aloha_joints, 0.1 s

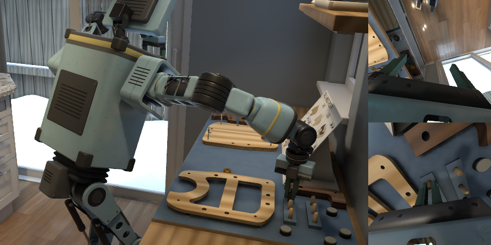R joints 74 115 -83 86 -71 65 -47, 187 -737 47, 0 1 -100, 26 -97 -1, 10. L joints 147 38 -95 108 122 -97 71, 404 154 313, 0 0 -100, 0 100 0, 110. Torso joints 450. Base. Camera -834 -1192 638, 70 63 -33, 68 -73 5
[2.558, 0.659, -1.659, 1.884, 2.122, -1.696, 1.240, 1.00, 1.298, 2.006, -1.446, 1.507, -1.245, 1.135, -0.820, 0.09, 0.450, 0.000, 0.000, 0.000]

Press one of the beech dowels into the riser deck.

[2.558, 0.660, -1.659, 1.885, 2.122, -1.696, 1.240, 1.00, 1.296, 2.015, -1.428, 1.512, -1.244, 1.151, -0.819, 0.00, 0.450, 0.000, 0.000, 0.000]
